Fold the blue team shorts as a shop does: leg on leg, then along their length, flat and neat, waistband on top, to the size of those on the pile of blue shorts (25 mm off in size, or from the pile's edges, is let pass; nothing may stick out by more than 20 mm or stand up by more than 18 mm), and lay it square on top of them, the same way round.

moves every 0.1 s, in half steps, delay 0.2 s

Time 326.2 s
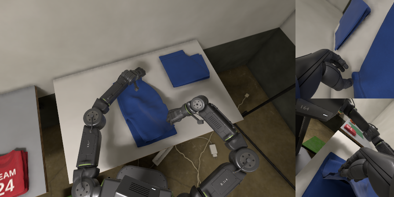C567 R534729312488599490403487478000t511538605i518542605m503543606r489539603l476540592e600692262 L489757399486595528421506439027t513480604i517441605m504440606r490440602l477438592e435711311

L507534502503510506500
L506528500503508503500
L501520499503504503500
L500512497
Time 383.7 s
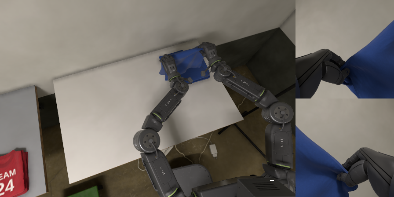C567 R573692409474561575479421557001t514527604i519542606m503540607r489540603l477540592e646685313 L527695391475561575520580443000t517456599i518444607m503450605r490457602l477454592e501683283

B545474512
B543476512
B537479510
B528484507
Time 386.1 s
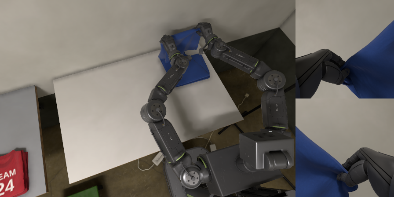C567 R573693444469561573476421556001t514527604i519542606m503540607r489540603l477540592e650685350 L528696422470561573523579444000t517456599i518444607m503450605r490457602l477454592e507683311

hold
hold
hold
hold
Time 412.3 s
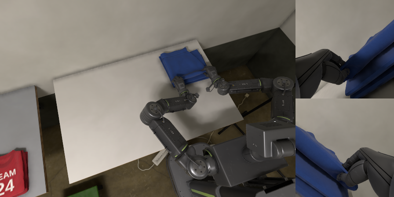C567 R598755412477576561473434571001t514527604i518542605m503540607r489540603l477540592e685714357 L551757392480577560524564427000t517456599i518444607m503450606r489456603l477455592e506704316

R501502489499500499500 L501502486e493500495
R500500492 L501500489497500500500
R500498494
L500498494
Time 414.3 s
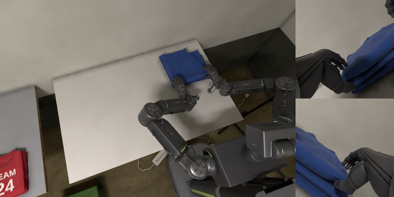C567 R598754408476578558471437572040t513512604i517566605m503564605r489564602l476564592e687712356 L552757387483580558523560424044t512490604i518434605m503434605r489436602l477433592e503702314

R510486472486498494500i500499500 L510490472485502495500e493478493
R509484471483498493500 L510486469485502495500
R510480469483498493500 L510480469483502496500
R510474469482498492500 L510476469480502496500
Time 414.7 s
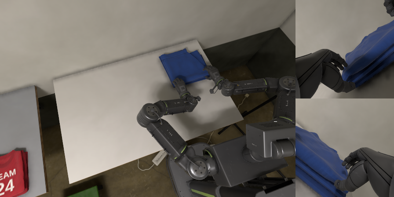C567 R600752404478582552469443576038t513514604i517564605m503564605r489564602l477566592e690709355 L553755383486584552523554419041t512487605i518434605m503434605r489434602l477432592e502700312

R508464474481496491500e510458493 L508466474479502495500e496458487
R507456478481498491500e506452495 L508458476478502493500e499438484
R507448481479498492500e505450493 L504448480478502493500e504430480
R507440483479498492500e502450493 L504440483479502495500e501436477
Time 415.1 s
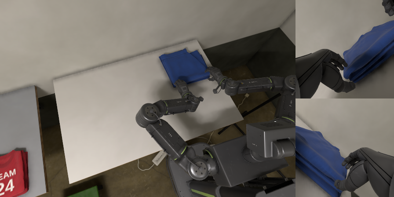C567 R602747398482589541464455582037t513514604i517564605m503564605r489564602l477566592e692701353 L555751378489591541523542412040t512487605i518435605m503434605r489434602l477432592e501691310

R503436489479498492500 L502436487479502495500e500446476
R500436492481498491500 L503438492478502496500
R500442494481498491500 L503442494479502495500
R499450496482498492500 L502448496482502495500
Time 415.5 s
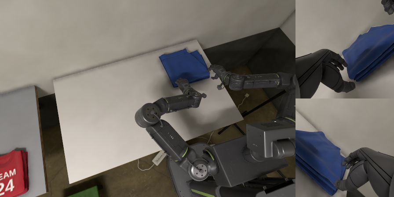C567 R603738395486594530462466586037t513514604i517564605m503564605r489564602l477566592e693694352 L556742375493595530523531408040t512487605i518435605m503435605r489434602l477432592e501682307

R500460497485498492500 L500460497486502496500
R500470497490498495500 L499470499489502497500
R500480497494498497500 L499482499493502498500
hold
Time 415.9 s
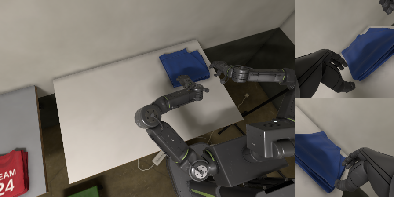C567 R603729394490598519459478589037t513514604i517564605m503564605r489564602l477566592e692688351 L557733374496598519523519405040t512487605i518435605m503435605r489434602l477432592e501677303

L500496497
hold
hold
hold
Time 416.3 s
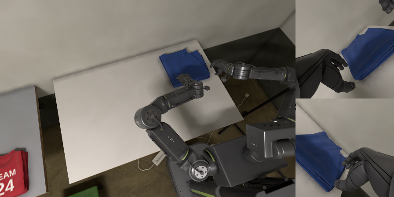C567 R603727394492598517458481589037t513514604i517564605m503564605r489564602l477566592e691687351 L557731374497599515522516404040t512487605i518435605m503435605r489434602l477432592e501676303

hold
hold
R500500500 L500500500
hold
hold
L500500497
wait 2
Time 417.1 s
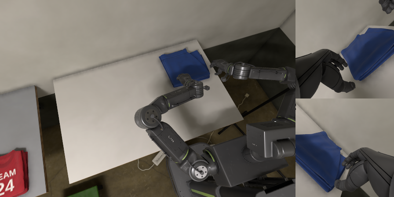C567 R603727395492598517458481589037t513514604i517564605m503564605r489564602l477566592e691687351 L557731374497599515522516404040t512487605i518435605m503435605r489434602l477432592e501676303

R502496496t500497501i500503500m500503500r500504500l500504500 L499496496t500502500i500497500m500497500r500497500l500497500
R503494494500498500500t500492501i500509500m500509500r500509500l500509500 L499494493500502500500t500508500i500492500m500492500r500492500l500492500
R506488489t500487500i500514500m500514500r500514500l501511499 L498488489t500513500i500486500m500486500r500486500l500488498
R511482485499496499500t500483500i500517500m500517500r500517500l501512497 L498482483500504500500t500517500i500483500m500483500r500486500l500487496
R514478482499496499500t500482498i500516499m500518500r500515500l500511495 L497476479499504501500t500517498i500486499m500483500r500483500l500488494
R515474481497494497500i500510499l499510495 L495472477499506501500i500491499e491484478
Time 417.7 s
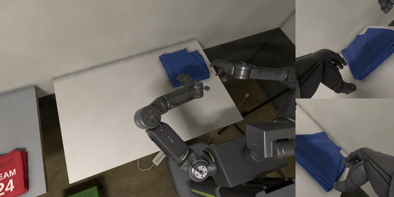C567 R604727394491598517458481589052t513507605i517572606m503572605r489572602l476575592e692687351 L556730373497599515522516404054t512494605i518427606m503427605r489427602l476424591e500675302

R517474480496494498500i500506499r500506500 L494472476i500495499
R518474478r500504500l500504498 L494470476500506500500
R519474480499494499500t500499500 L496470474
R517472480499494499500 L496470474499506499500
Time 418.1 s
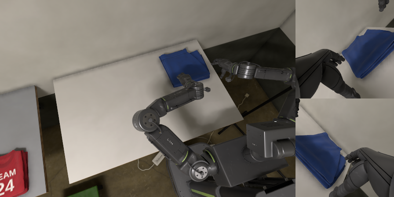C567 R607722390492599515454483587080t513490603i518589604m503589605r489588602l476587586e696685348 L556725369497599515518515403081t512510603i518411604m503411605r489410602l477415587e498673297

R517472480497494497500 L496472474497506500500
R517472480497494497500e515488484 L496474474
R515476481 L495474477499504501500
R514478482499496499500 L497476479500504500500
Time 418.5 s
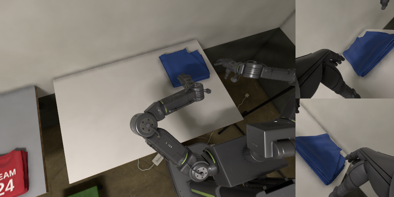C567 R609718387492599514451484586080t512489603i517588605m503590605r489590602l477588585e699685346 L555721365498599514515515402081t512510603i518411604m503411605r489410602l477415587e496672294

R511484488 L498482486500504500500
R506488492 L499488490
R503494494
R502496496500498500500
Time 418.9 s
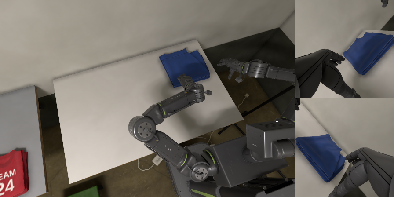C567 R612714385493599512449486585080t513489603i517588605m503590605r489590602l477588586e701683343 L554716362498599514513514402081t512510603i518411604m503411605r489410602l477414587e495671290

L500498497
hold
hold
hold
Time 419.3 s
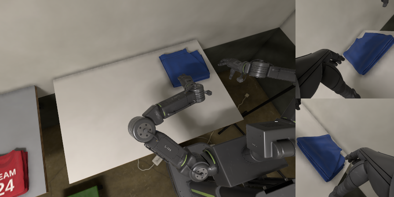C567 R612713384493599512448486584080t513489603i517588605m503590605r489590602l477588586e701683343 L554716361498599514512514402081t512510603i518411604m503411605r489410602l477414587e495671290

hold
hold
hold
hold
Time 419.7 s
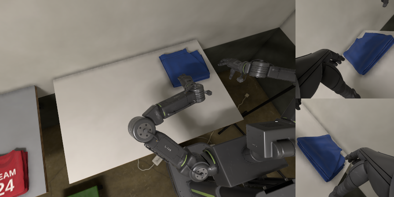C567 R612713384493599512448486584080t513489603i517588605m503590605r489590602l477588586e701683343 L554716361498599514512514402081t512510603i518411604m503411605r489410602l477414587e495671290

hold
hold
hold
hold
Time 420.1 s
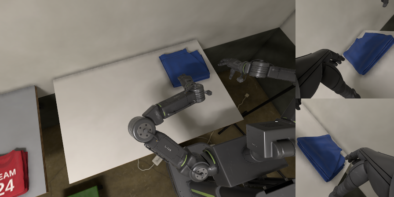C567 R612713384493599512448486584080t513489603i517588605m503590605r489590602l477588586e701683343 L554716361498599514512514402081t512510603i518411604m503411605r489410602l477413587e495671290

done
